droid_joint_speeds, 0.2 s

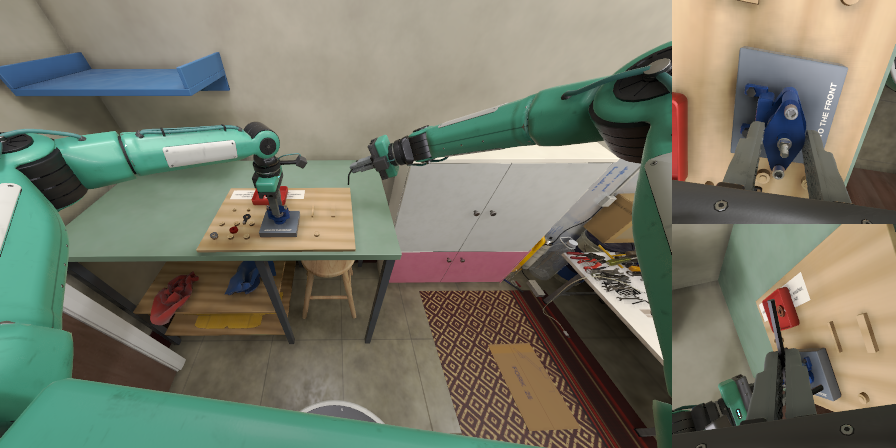R joints 117 11 -146 71 -141 -38 -15, 761 20 178, 21 84 -50, -11 -48 -87, 4. L joints 101 42 -106 91 98 -82 -36, 644 248 96, 0 0 -100, -99 -12 0, 32. Torso joints 581. Camera 138 10 536, 71 8 -70, 11 -99 0

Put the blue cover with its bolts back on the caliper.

[0.00, 0.00, 0.00, 0.00, 0.00, 0.00, 0.00, 1.00, 0.00, 0.00, 0.00, 0.00, 0.00, 0.00, 0.00, 0.61, 0.000]
